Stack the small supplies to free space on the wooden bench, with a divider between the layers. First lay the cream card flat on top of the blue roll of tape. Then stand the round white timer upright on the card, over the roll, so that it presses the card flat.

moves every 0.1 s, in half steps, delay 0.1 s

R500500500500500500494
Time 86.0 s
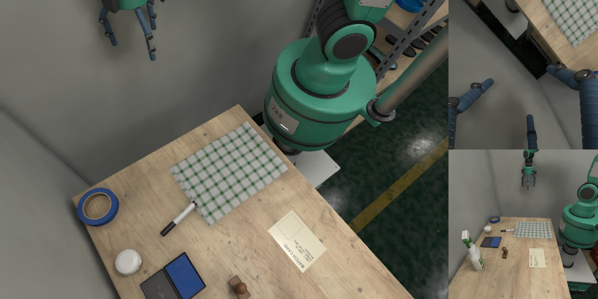C562 R446639407500600500559500420128e552494408

R521508481501498494500
R550520451503494482487
R573530426504492474500
R578534420504490472483
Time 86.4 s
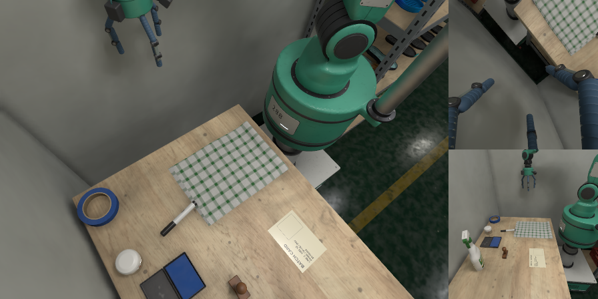C562 R454642398510599502562495422115e551495406

R580534421504490472500
R580532421504492472494
R580534421504492472500
R582534421502492472493
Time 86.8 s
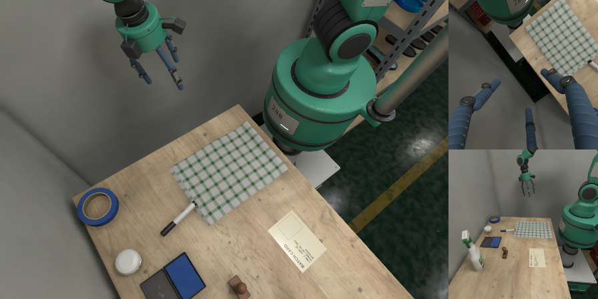C562 R468648384525596507565488425103e548496401

R580534421502492470500
R580532421504492470494
R578532420506490473500
R580532421506492473494
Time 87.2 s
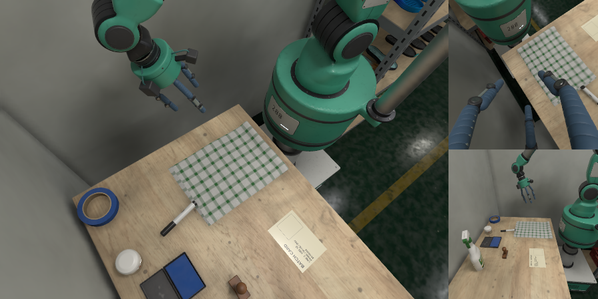C562 R485655368543589513566479428090e541500393

R580532421506492473500
R578532422506492471500
R561524440503494478500
R529512470
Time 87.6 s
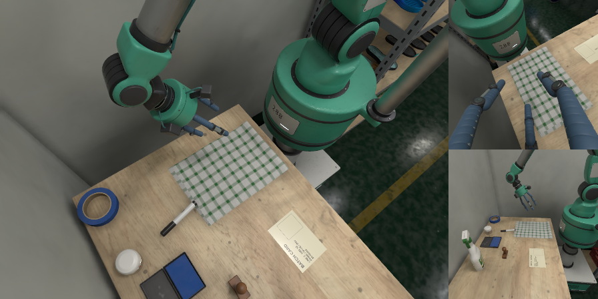C562 R502662351558578522566470431084e532508377

hold
hold
R500502500
hold
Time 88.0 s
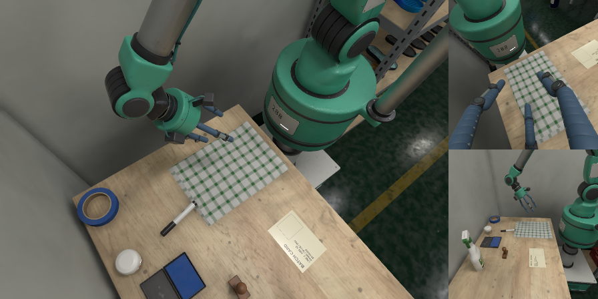C562 R503662350559578521566469431084e532508377

hold
hold
hold
R526500473503472496500
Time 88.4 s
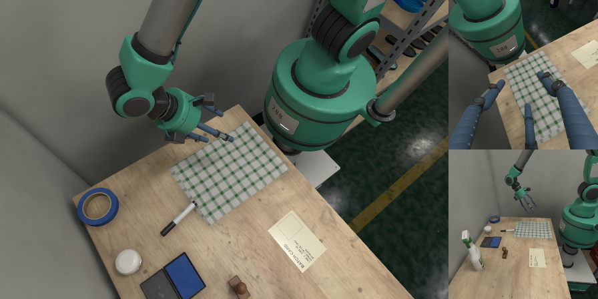C562 R503662350559578521566469431084e532508377

R550502445503444494500
R564504424505430495500
R561502428505430495500
R559502428505430495500
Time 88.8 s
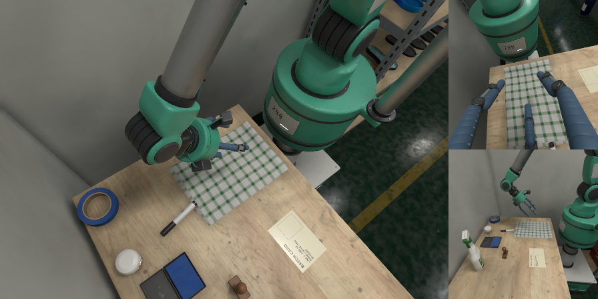C562 R513663340549575544585468459084e536510366

R562504424505430495500
R559502428505432495500
R557504427507432495500
R558504423507430497500
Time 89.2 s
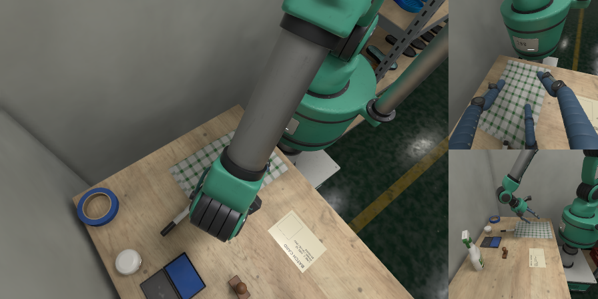C562 R525664324523572566594466504084e548513349

R560504424506430499500
R560506420506428499500
R563516416510428501500
R563526414514430504500
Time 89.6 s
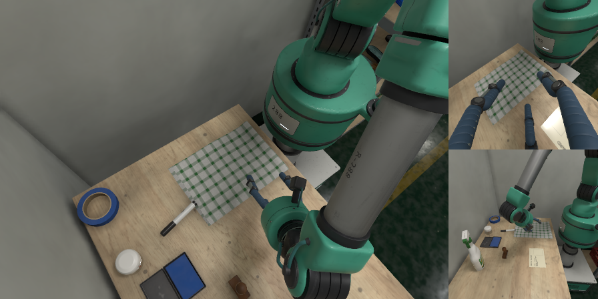C562 R539665306482566573576463553084e570518332

R561536414515434506500
R558548420517440509500
R556556423518446513500
R550556433516454514500
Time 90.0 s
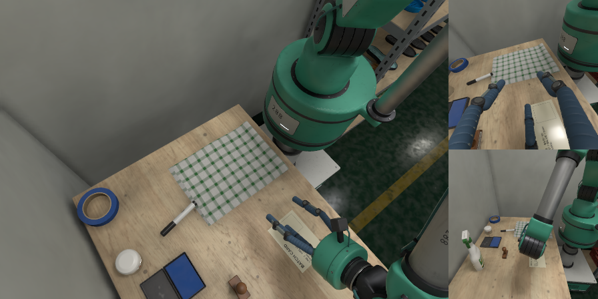C562 R550673291451557566553459574084e584526320

R530536460509472509500
R508514487
hold
hold
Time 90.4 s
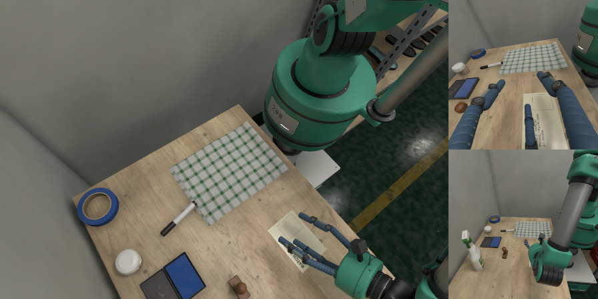C562 R555679283437550560542457580084e596537311

hold
hold
R498498502
R496498501
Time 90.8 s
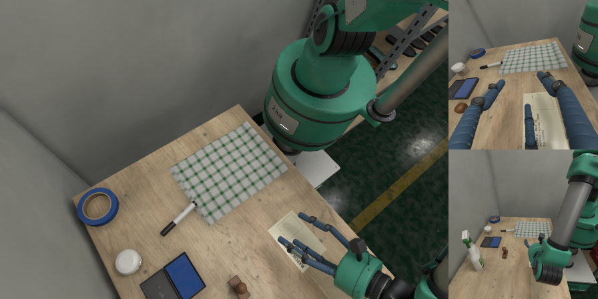C562 R555679283437550560542457580084e595536311

hold
hold
hold
R500536498
R499570496
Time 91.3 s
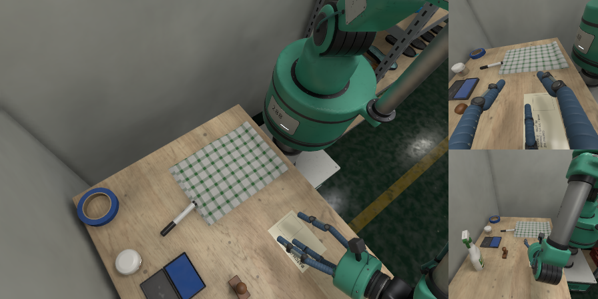C562 R554679283437550560542457580084e595537310

R498576498502500500500
R502554500
R511528508
R524510518
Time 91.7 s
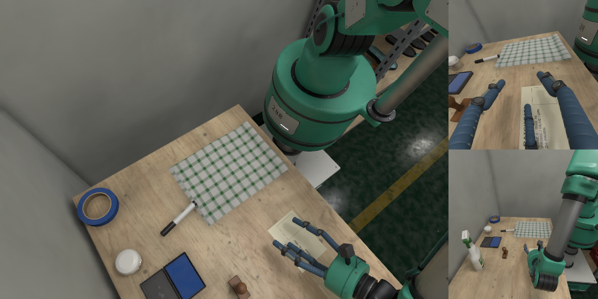C562 R554692283437549560542456579084e596546304

R549500539
R571500553
R582500558
R582500560
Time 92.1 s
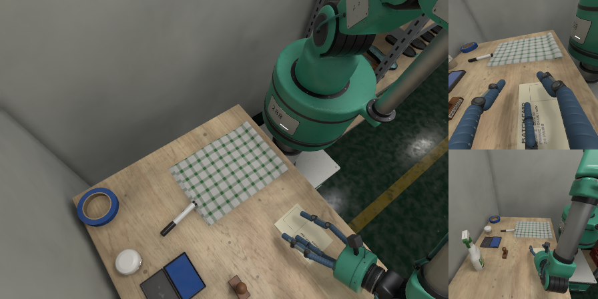C562 R564693290437550560542457580083e602544307

R584498561
R580498558
R562500547
R542500530
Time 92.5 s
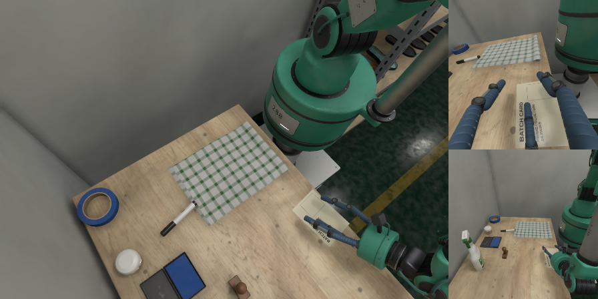C562 R580693302436550559541457580083e613541312

R522500515
R507500505
hold
hold
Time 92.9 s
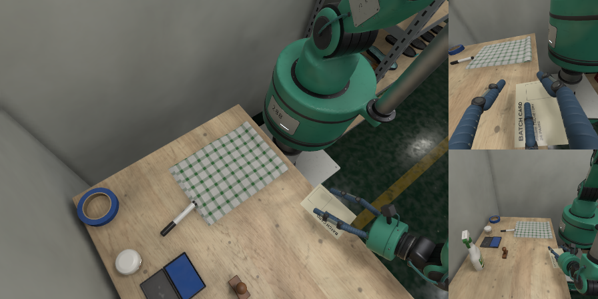C562 R586693306437550560542457580083e616541314

hold
hold
R502500500
R502500498
hold
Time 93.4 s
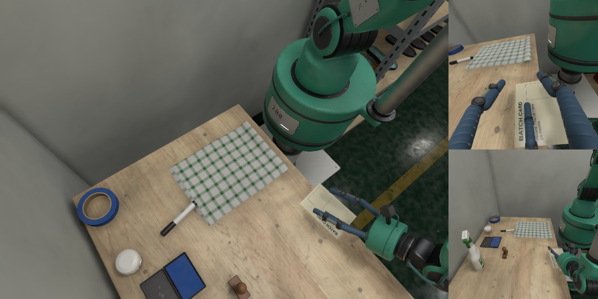C562 R586693306437550560542457580083e616541314

hold
hold
R534486489503500505487
R570474476509500509468
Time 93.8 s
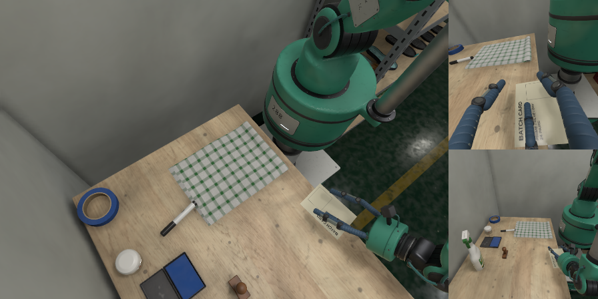C562 R586693306437550560542457580083e616541314

R598484466514500514500
R602506464518500517460
R606518463519500519460
R602518466519500519481
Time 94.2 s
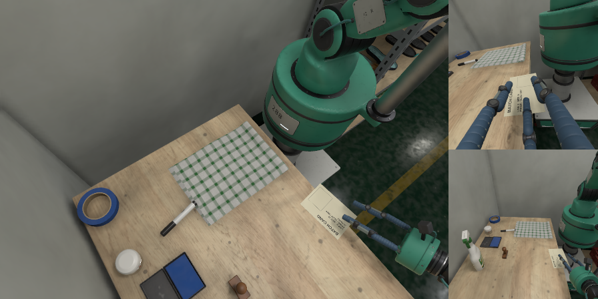C562 R609692298432535564547453575034e633555308

R564512479512502512500
R525506494505502505500
hold
hold
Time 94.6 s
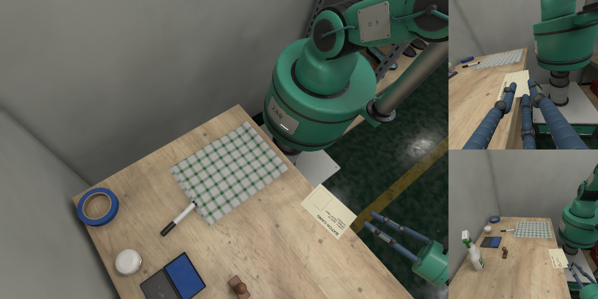C562 R617693295431528566550452572032e639563305

R500520500
R498540502
R498552502
R496548501
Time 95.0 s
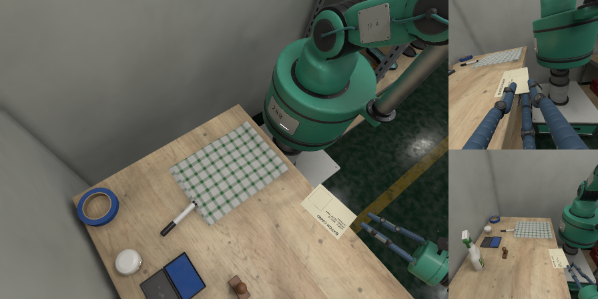C562 R617700295431527567550452572032e640568302

R484530512
R474512525
R467498532
R468498528
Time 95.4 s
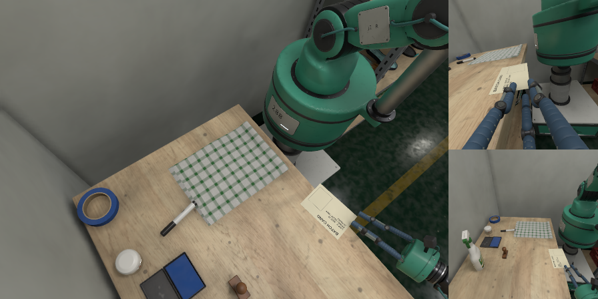C562 R613704299431527567550452572032e640571302

R479500517
hold
hold
R500500500500500500468
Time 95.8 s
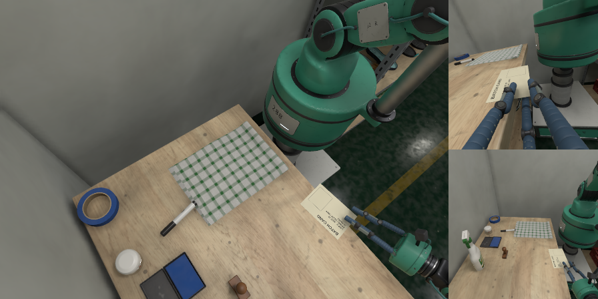C562 R610704301431528567550452572032e637568302

hold
hold
hold
hold
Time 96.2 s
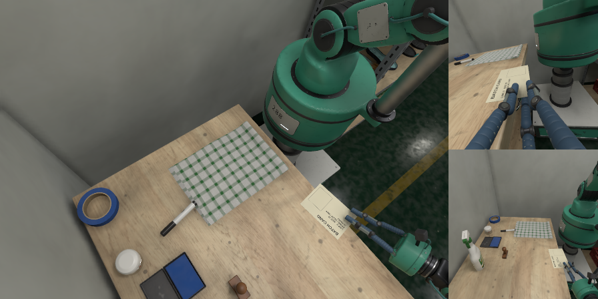C562 R610704302431528567550452572013e637568302

hold
R500498500
R500482500
R496464497
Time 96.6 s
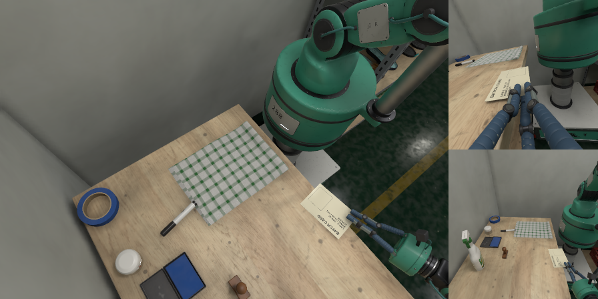C562 R610702302430526567551452571009e638568302

R489444490
R480434483498500498500
R473426478
R471430480502500500500
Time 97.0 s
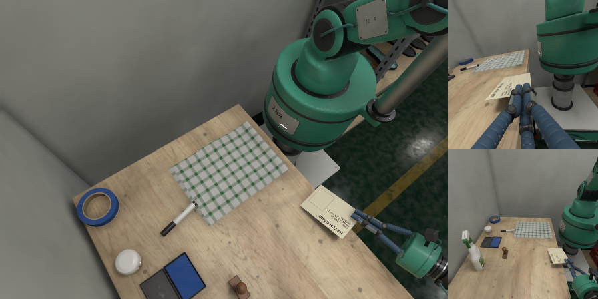C562 R607691299431527567550452572004e635560305

R482454487502500502500
hold
hold
hold
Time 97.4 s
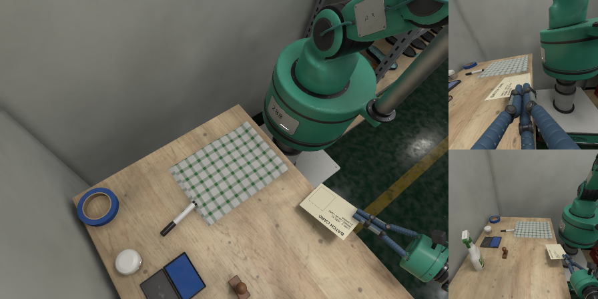C562 R604684297430526567551452571004e630554307

R459478506500498500500
R417456512
R392450519
R392458519500498500500
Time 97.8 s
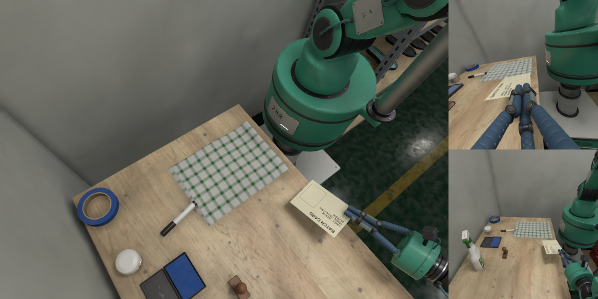C562 R593678299430526567550452572004e625549308

R389472516500496500500
R384482518500496500500
R384492518
R384496518500496502500
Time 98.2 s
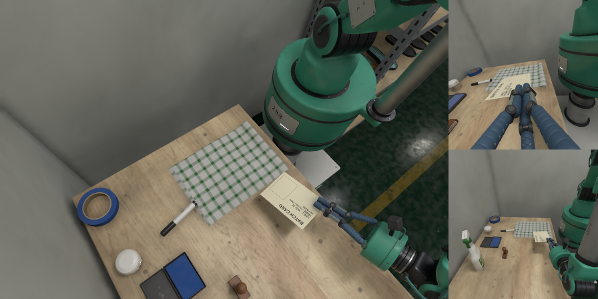C562 R570673302430527566549451572004e611540311

R382498519500494500500
R384500520
R384500520
R384500520498496502500
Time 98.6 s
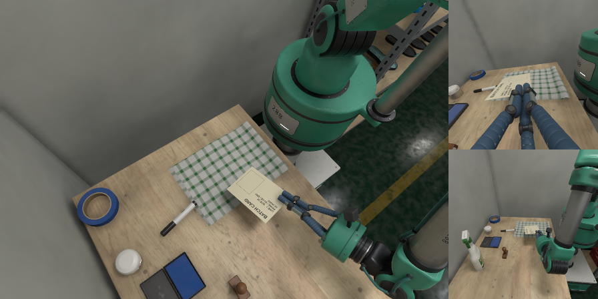C562 R546673306429527565548451573004e596537312

R384500518498494502500
R382500519
R382500517500496500500
R382500519500496500500
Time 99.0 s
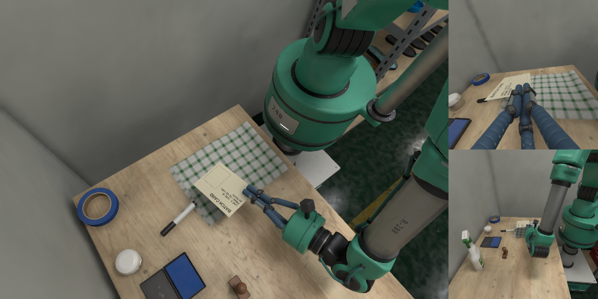C562 R519673310428527564547452574004e577536314

R384500520500494500500
R384500518
R384500518
R384500518500496500500
